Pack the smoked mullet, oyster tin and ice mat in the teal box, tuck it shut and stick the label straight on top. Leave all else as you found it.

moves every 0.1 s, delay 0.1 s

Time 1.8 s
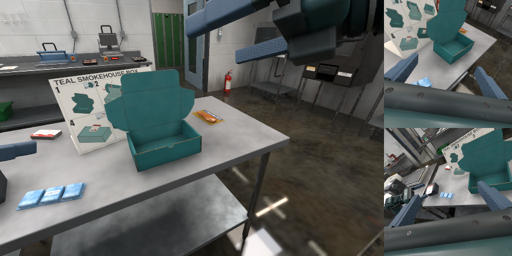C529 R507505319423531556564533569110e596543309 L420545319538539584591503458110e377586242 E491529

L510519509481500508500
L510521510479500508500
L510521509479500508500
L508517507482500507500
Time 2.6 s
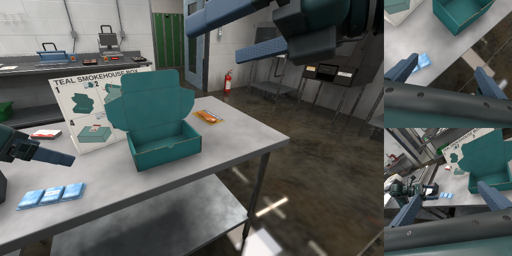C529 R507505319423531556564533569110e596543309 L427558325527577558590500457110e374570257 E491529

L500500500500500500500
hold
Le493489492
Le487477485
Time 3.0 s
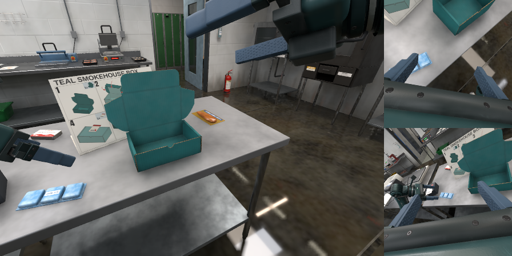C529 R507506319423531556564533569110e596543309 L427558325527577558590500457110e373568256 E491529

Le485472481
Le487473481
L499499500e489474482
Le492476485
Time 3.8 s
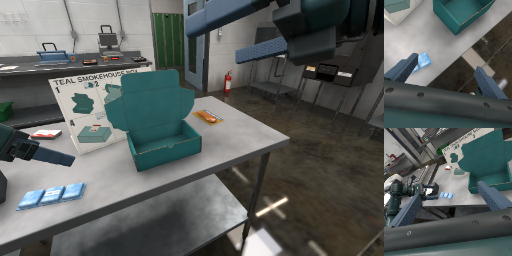C529 R507505319423531556564533569110e596543309 L427558325527577558590500457110e366548244 E491529

Re499500500 Le498484491
L499499500500499500500e499486493
Le499491495
L500500500
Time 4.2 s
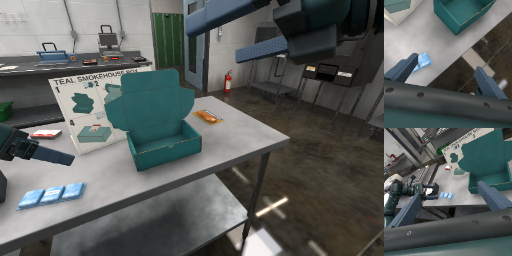C529 R507505319423531556564533569110e596543310 L427558325527577558591500458110e365543241 E491529

hold
hold
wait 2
B500503497
B500506493
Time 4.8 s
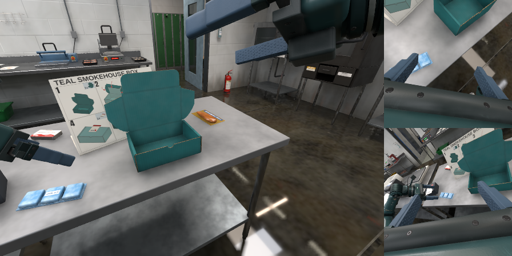C529 R507506319423531556564533569110e596543309 L427558325527577558591500457110e365543241 E491529

B500510488
B499514484
B499517481
B499520477
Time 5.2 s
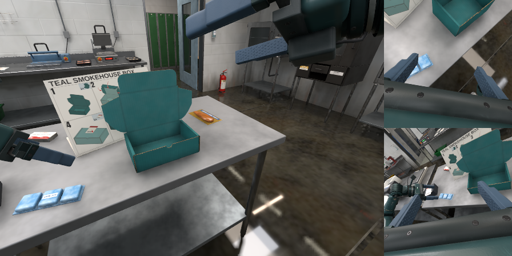C529 R507506319423531556564533569110e596543309 L427558325527577558591500457110e365543241 E491529

B500523474
B500526470
B499528468
B499531465
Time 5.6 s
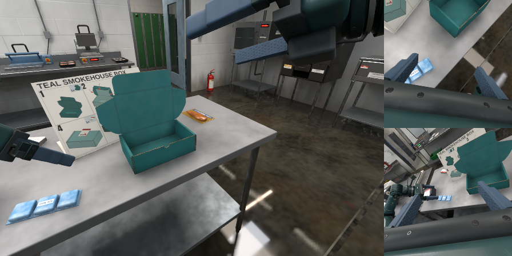C529 R507506319423531556564533569110e596543309 L427558325527577558591500457110e365543241 E491529

B499533462
B500535459
B500537457
B500538456
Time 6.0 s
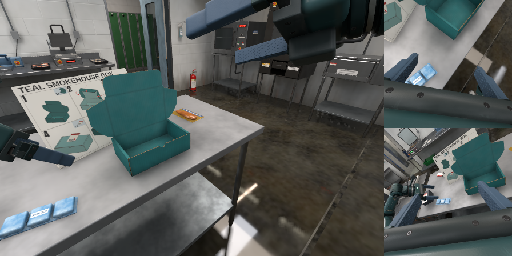C529 R507506319423531556564533569110e596543309 L427558325527577558590500457110e365543241 E491529

B500539456
B500540454
B500541454
B499541452
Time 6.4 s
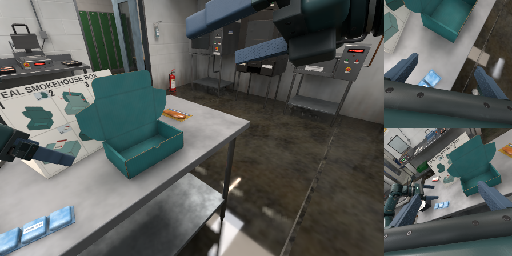C529 R507506319423531556564533569110e596543309 L427558325527577558590500457110e365543241 E491529

B499541453
B500540454
B500540455
B500538456
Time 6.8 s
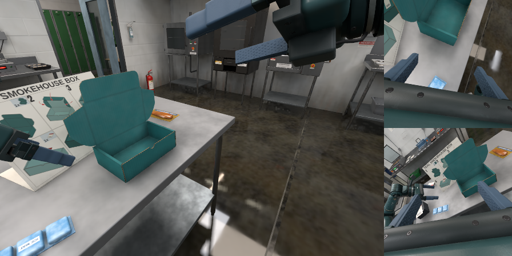C529 R507506319423531556564533569110e597543309 L427558325527577558591500457110e365543241 E491529

B499536458
B500534460
B500533463
B500532464
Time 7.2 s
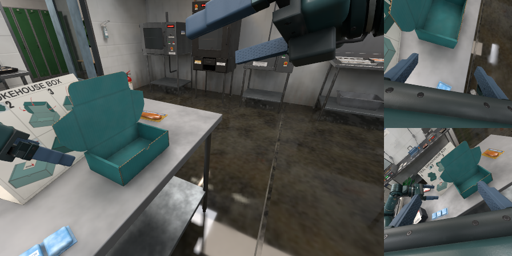C529 R507506319423531556564533569110e596543309 L427558325527577558590500457110e365543241 E491529

B499528468
B499525470
B499522474
B499520478
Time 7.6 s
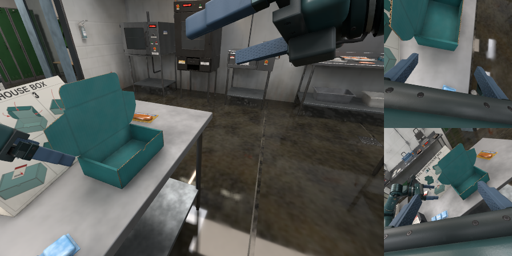C529 R507506319423531556564533569110e596543309 L427558325527577558590500457110e365543241 E491529

B500516482
B500513485
B500509489
B499506493
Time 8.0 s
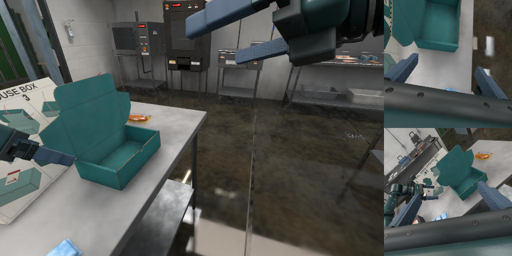C529 R507506319423531556564533569110e596543309 L427558325527577558590500457110e365543241 E491529

hold
hold
hold
hold
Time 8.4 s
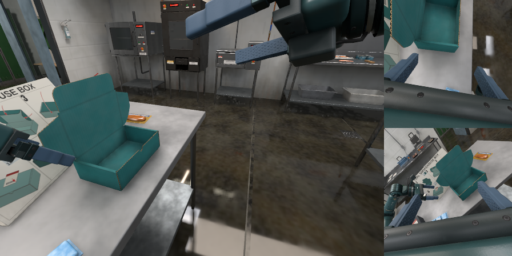C529 R507506319423531556564533569110e596543309 L427558325527577558590500457110e365543241 E491529

hold
E502500
E518503
E547507
E582513
E609517
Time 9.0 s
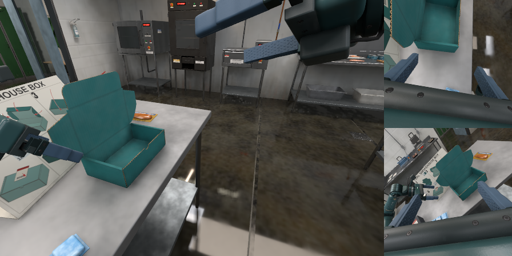C530 R516505318430531564571533562110e604543299 L437558332533577555586500448110e367542255 E496530

E621519
E613518
E589514
hold
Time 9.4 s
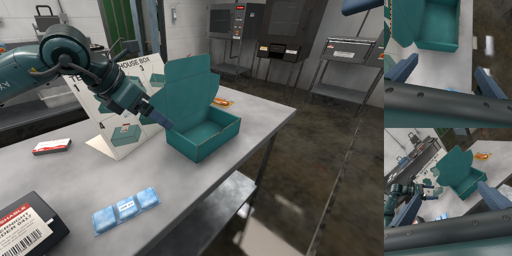C534 R555504300467531589592533522110e624541243 L491556350554577533552500415110e393541313 E524534

hold
hold
hold
hold
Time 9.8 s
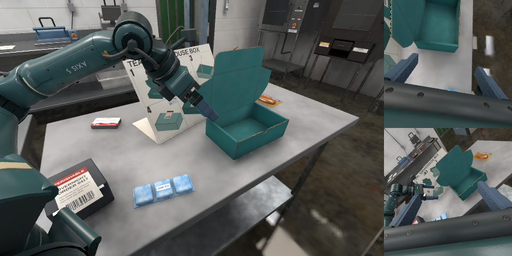C535 R563503292479531593594533510110e625541227 L507556350558577526541500409110e405540326 E531536

hold
hold
L493502492500501501472
L483504482
L469506473499502502500
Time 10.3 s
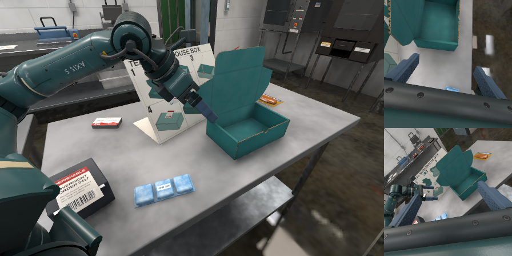C535 R563503292479531593594533510110e624541226 L503557346558577526540501408098e402541324 E531536

L459509471498503502500
L450512487498504503500
L445514507498505504500
L447514525499505504500
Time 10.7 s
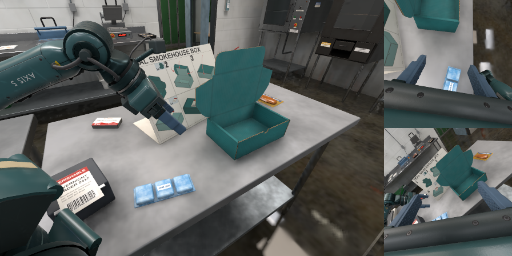C535 R563503292479531593594533510110e625541227 L484561341556580521535501406082e386542306 E531536

L449514535499504503500
L451513539499503503500
L452512540499503503500
L452513540499503504500e499503501
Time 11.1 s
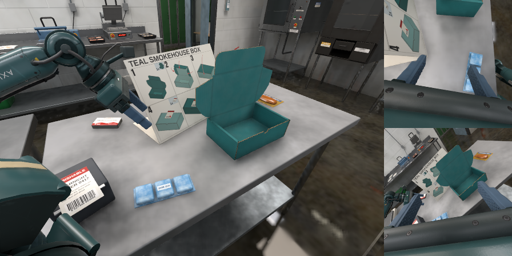C535 R563503292479531593594533510110e625541227 L463566357553583517530500405082e382541297 E531536

L452513539499503504500
L453512539500504504500
L453513539500504504500
L453513540500503503500
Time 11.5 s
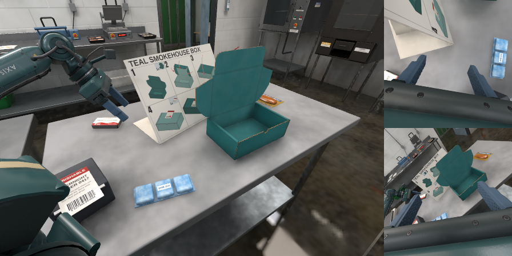C535 R563503292479531593594533510110e625541227 L443571373550586513525500403082e383542301 E531536

L453513539499503503500
L452512540499503504500
L454512539500503504500
L459511536500503504500
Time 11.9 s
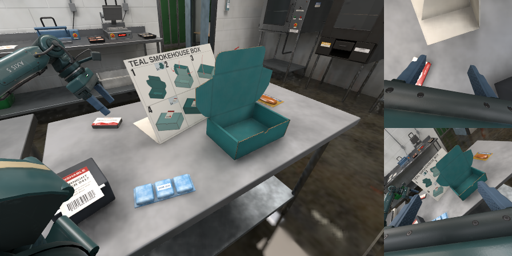C535 R563503292479531593594533510110e625541226 L424577390547588510520500402082e390543311 E531536

L464509532500503504500
L470507528
L476506522501501502500
L483505516500501502500
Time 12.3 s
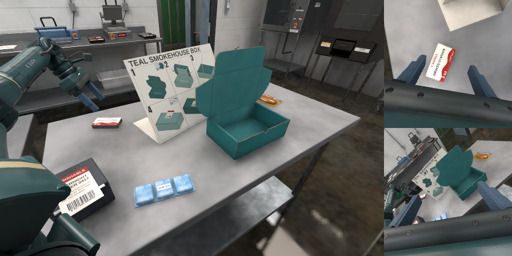C535 R563503292479531593594533510110e625541226 L410580401545589508517500402082e403543324 E531536

L491502508500501502500
L499500503
hold
hold
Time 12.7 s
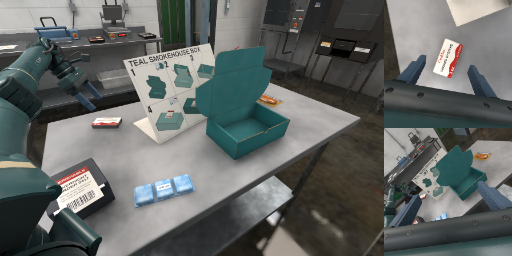C535 R563503292479531593594533510110e625541227 L408581403543590507516500401082e408541329 E531536

hold
L501509500
L502519499500499500500
L504530498
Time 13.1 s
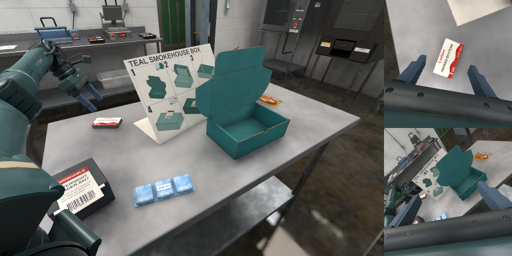C535 R563503292479531593594533510110e625541227 L408585403543590508517500401082e406543327 E531536

L505536497500499500500
L506535498
L505529500500499500500
L506521501
